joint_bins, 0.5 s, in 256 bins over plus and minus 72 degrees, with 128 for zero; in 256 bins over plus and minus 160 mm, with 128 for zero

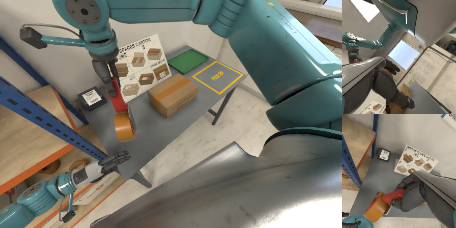R joints 106 19 -85 103 84 -94 98, 429 -15 380, -29 14 -94, 93 -20 -32, 17, tips 17 31 124, 22 62 124, 4 63 125. L joints 32 58 -73 109 -15 35 45, 304 75 161, 15 -74 -65, 8 67 -74, 86, tips 15 4 124, 21 -97 125, 4 -98 125. Torso joints 380. Base. Head -29 55. Camera 109 -35 645, 51 -28 -82, -48 -88 0

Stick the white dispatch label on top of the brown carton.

124 123 124 118 118 130 146 7 128 128 128 128 128 128 128 128 128 128 128 128 128 128 128 128 229 128 128 128 128 128 128 128 128 128 128 128 128 128 128 128
